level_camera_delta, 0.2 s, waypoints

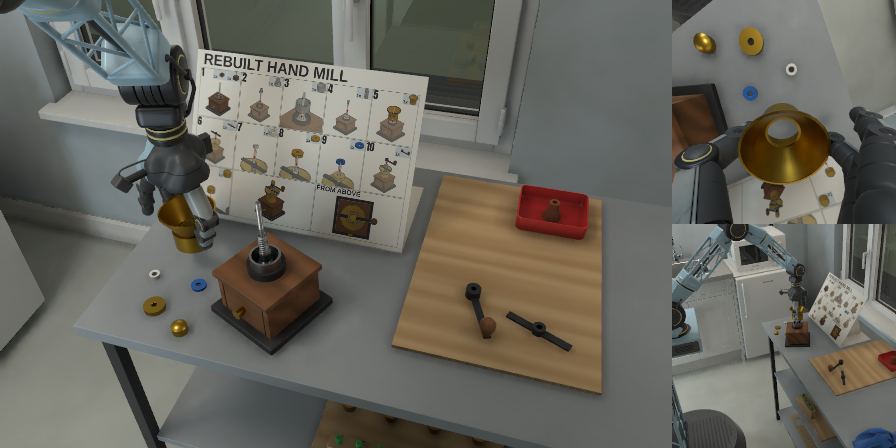R -265 691 795, 0 100 1, -66 0 75, 60, tips 0 -45 175, 30 94 177, 0 38 171, -30 94 176. Base. Camera 769, -2 66 75, 100 3 0

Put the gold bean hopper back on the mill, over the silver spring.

R509450492500527500485t500506499i500500500m500489497r500500501
